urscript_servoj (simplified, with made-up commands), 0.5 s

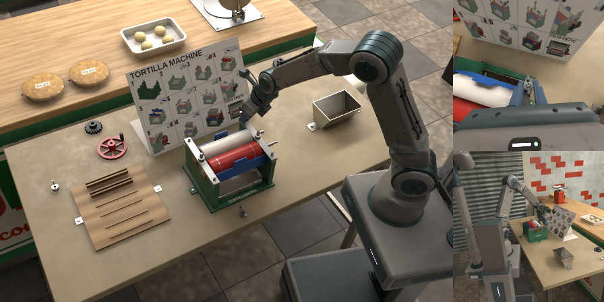R joints 25 25 -23 115 21 21 -12, 432 -377 986, 24 -29 -93, -78 -63 0, 20. Torso joints 546. Base. Camera 758 671 2103, -16 -63 -76, -98 20 4
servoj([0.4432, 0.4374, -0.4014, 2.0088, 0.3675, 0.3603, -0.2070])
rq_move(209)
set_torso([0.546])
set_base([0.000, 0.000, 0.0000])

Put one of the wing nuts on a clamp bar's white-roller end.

servoj([0.3289, 0.4635, -0.5128, 2.0017, 0.3477, 0.3697, -0.0325])
rq_move(143)
set_base([0.000, 0.000, 0.0001])
